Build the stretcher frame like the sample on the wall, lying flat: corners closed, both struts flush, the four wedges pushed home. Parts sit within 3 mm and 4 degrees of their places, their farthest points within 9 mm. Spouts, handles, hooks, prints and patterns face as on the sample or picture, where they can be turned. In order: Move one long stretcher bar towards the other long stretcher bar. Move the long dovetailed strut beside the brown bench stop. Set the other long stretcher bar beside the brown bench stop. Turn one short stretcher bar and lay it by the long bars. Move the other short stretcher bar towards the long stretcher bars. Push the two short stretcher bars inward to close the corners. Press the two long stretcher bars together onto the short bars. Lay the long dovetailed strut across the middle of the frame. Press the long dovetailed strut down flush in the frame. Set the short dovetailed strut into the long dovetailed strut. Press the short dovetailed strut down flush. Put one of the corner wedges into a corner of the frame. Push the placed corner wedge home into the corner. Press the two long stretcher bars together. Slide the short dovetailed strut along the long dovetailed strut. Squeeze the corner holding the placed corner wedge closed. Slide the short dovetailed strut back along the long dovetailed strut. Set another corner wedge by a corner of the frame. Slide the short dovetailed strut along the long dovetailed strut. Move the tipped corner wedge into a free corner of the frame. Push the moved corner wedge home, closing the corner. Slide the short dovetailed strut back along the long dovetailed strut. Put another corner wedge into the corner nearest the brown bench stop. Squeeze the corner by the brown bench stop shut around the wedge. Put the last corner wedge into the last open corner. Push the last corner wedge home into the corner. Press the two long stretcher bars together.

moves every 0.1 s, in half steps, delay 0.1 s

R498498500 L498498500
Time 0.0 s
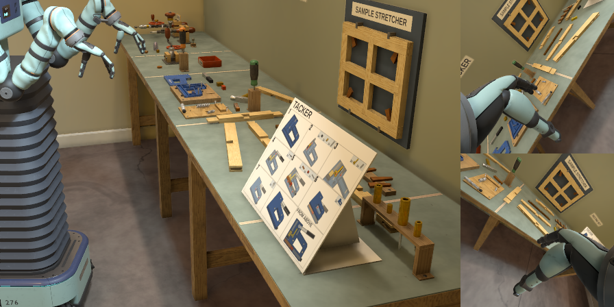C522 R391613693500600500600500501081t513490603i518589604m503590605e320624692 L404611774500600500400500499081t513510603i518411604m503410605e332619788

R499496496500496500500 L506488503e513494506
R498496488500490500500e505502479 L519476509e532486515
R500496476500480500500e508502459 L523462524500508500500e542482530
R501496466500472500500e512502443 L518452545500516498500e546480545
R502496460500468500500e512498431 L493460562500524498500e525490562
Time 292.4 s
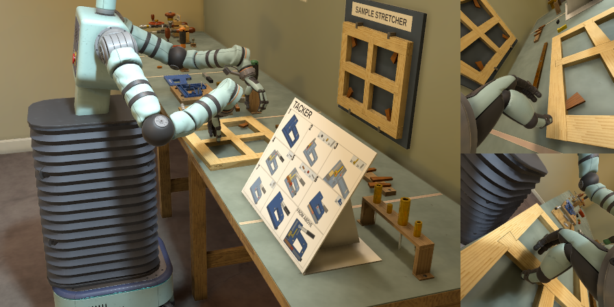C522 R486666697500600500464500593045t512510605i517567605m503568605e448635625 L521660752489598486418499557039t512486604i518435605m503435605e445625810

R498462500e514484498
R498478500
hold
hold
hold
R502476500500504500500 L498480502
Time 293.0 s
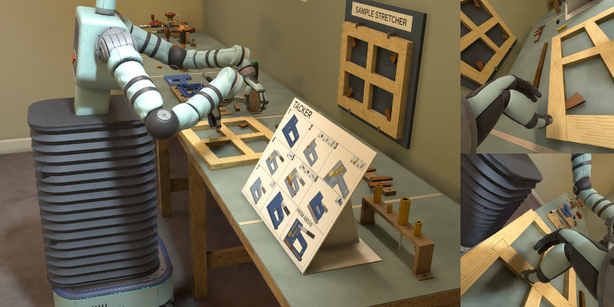C522 R486659697500600500464500593045t512510605i517567605m503568605e450631624 L521660752489598486418499557039t512486604i518435605m503435605e445625810

R508452499500510500500 L498462502
R515428496500516500500 L496444501
R519408495500520500500e528446486 L496436499
R519398495500522500500e530440488 L498444500
R521394495500522500500e530434488 L498460502
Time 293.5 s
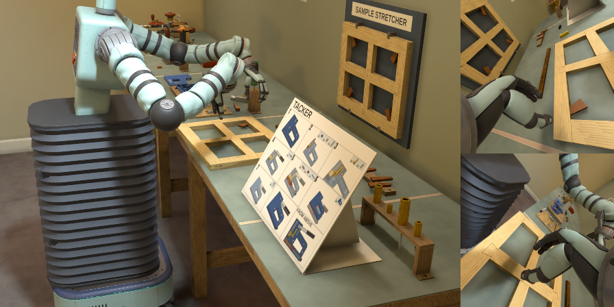C522 R490644696500600500475500597045t512510605i517567605m503568605e455622621 L521649752489598486418499557039t512486604i518435605m503435605e447621812

R523392495500522500500e529428492 L498478502
R523394495500522500500e525428494 L498490502
R521394495500522500500e523426497
R521394495500524500500e520426501
R521394495500524500500e518430505
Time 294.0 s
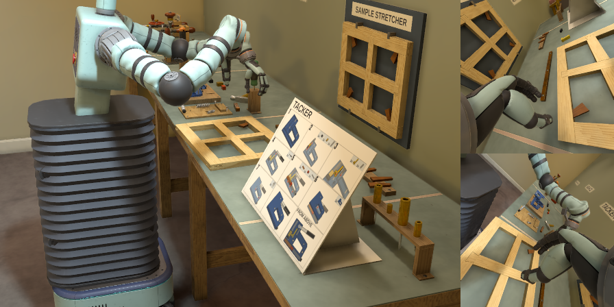C522 R496615695500600500496500600045t512510605i517567605m503568605e462602618 L521644752489598486418499557039t512486604i518435605m503435605e448618813

R521394495500522500500
R519398495500522500500
R519404495500520498500
R515426496502516498500
R508450499502510500500
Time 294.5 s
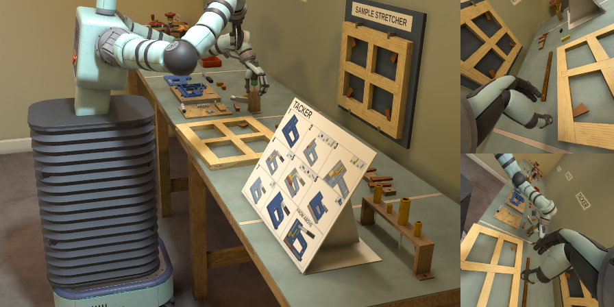C522 R502590693500600499516501599045t512510605i517567605m503568605e465582620 L521644752489598486418499557039t512486604i518435605m503435605e448618813

R502474500
R498490502500502498500
hold
hold
hold
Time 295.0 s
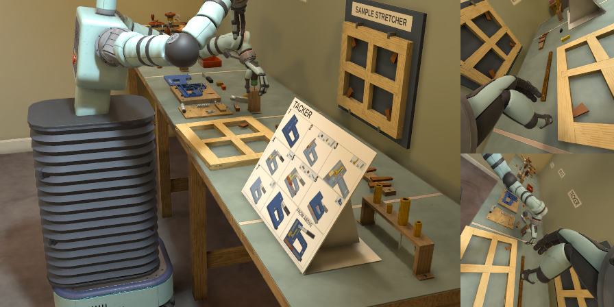C522 R504581693500600500523500597045t512510605i517567605m503568605e466578621 L521644752489598486418499557039t512486604i518435605m503435605e448618813

hold
hold
R496498501
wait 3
B501496500
B502489500
B504482500
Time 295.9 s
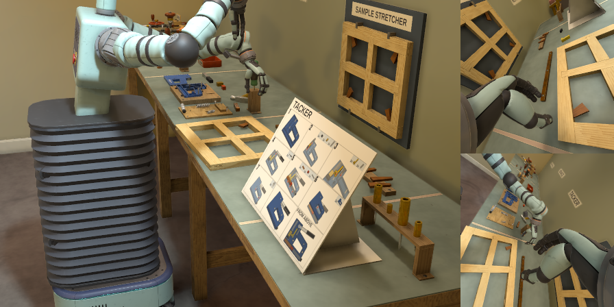C522 R504581693500600500522500597045t512510605i517567605m503568605e466578620 L521644752489598486418499557039t512486604i518435605m503435605e448618812

B506475500
B507467500
R501500496 B508460500
B510455500
B511450500
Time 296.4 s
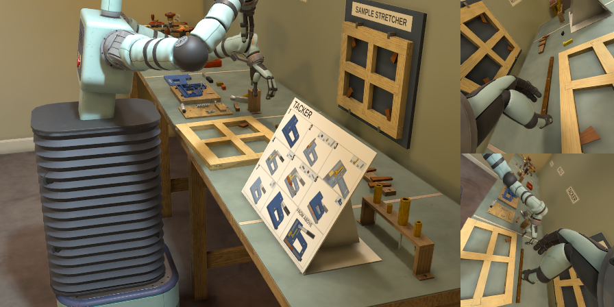C522 R511581681500600500522500597045t512510605i517567605m503568605e474579607 L527644740489598486418499557039t512486604i518435605m503435605e456618798

B512445501
B513440501
B514437500
B514434500
B514432500
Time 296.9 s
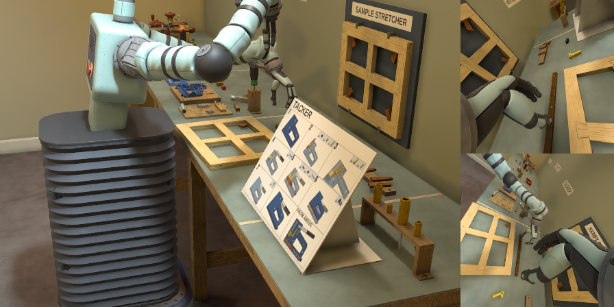C522 R528581651500600500522500597045t512510605i517567605m503568605e490579579 L544644710489598486418499557039t512486604i518435605m503435605e472618771

L496496499 B515431500
B515431500
B515432501
B514434501
B514436500
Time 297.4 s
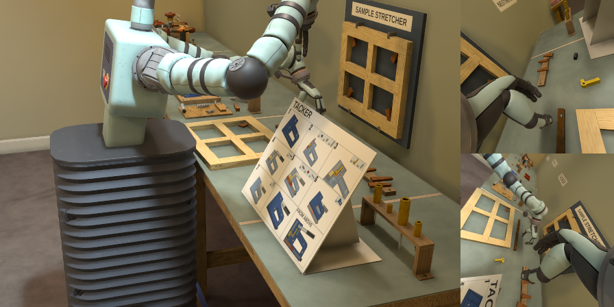C522 R547581617500600500522500598045t512510605i517567605m503568605e509579545 L563644676489598486418499557039t512486604i518435605m503435605e491618737

B513439500
B512443500
B511448500
B510453500
B509459500
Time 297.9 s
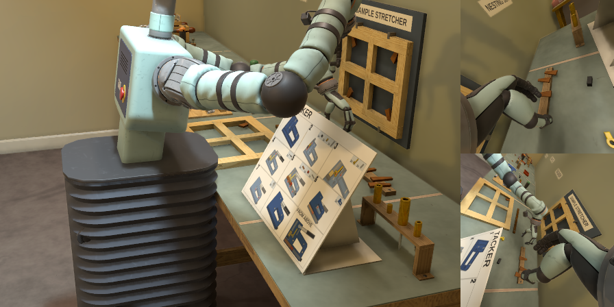C522 R564581587500600500522499598045t512510605i517567605m503568605e526578516 L580644647489598486418499557039t512486604i518435605m503435605e507618708

B508465500
B506472501
B504479501
B503486500
hold
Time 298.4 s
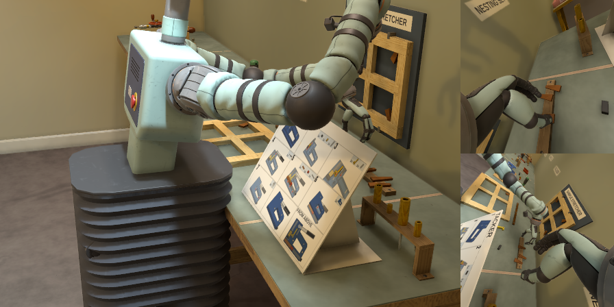C522 R572582572500600501522499598045t512510605i517567605m503568605e535578500 L588644632489598486418499557039t512486604i518435605m503435605e516618692

hold
hold
hold
hold
hold
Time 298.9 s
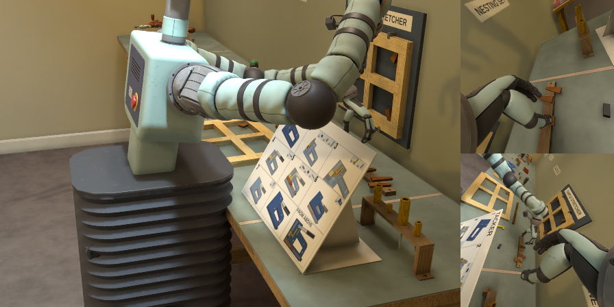C522 R573581571500600500522500598045t512510605i517567605m503568605e536578499 L589644631489598486418499557039t512486604i518435605m503435605e517618691

hold
hold
hold
R498500502 L498500502
R500516502e497502495 L498516500e506514503
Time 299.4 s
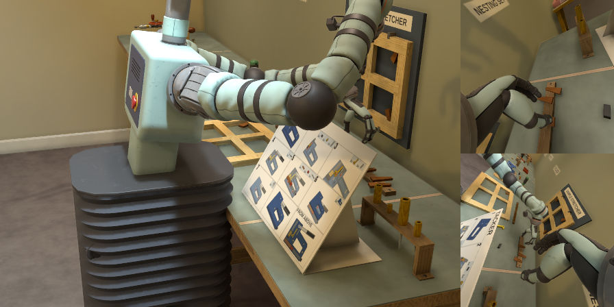C522 R573581571500600500522500598045t512510605i517567605m503568605e536578499 L589644630489598486418499557039t512486604i518435605m503435605e517618690

R502534502500500502500e493510493 L498536500500500502500e510532512
R502546500e495524493 L500548502e514546516
R500546502e495530493 L501546504e515546518
R496540501e497532493 L498538502e515542520
R492526499e500530498 L494524501e517536521
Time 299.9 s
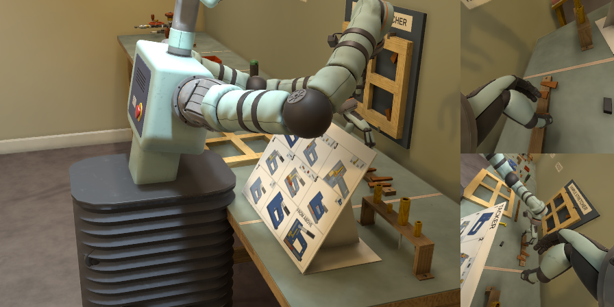C522 R574592571499600500522500598045t512510605i517567605m503568605e534583497 L590655630488598486418498557039t512486604i518435605m503435605e519627694

R488508498500500498500e502520500 L494506499500500498500e515516518
L496494499e509498509
R494492501
L496496501
R498500500
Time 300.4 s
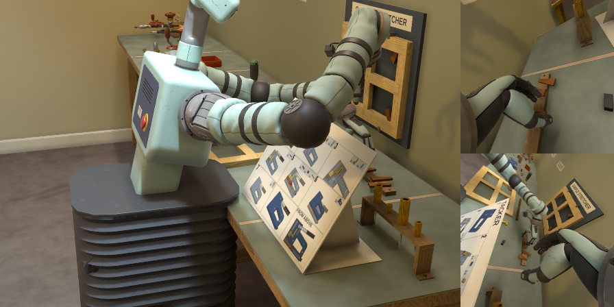C522 R573595571500600500522500598045t512510605i517567605m503568605e533586496 L589658630489598486417499556039t512486604i518435605m503435605e522631698

hold
L500500502500504498500
L502498502500510498500i500501500m500501500
L503498505503516496500
L507498507505524495500t500499500
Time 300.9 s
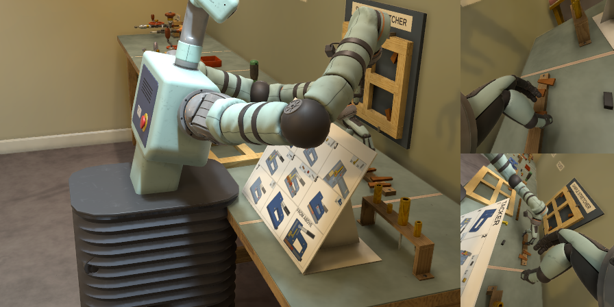C522 R573595571500600500522500598045t512510605i517567605m503568605e533586496 L590658630489599487420499559039t512486604i518435605m503435605e522631697

L511498508505528495500
L511498506503532492500
L511498508503532492500t500497500i500502500m500501500
L511498510503532492500t501492499i500505500m500502500
L511498508503532490500t500497500i500502500m500501500
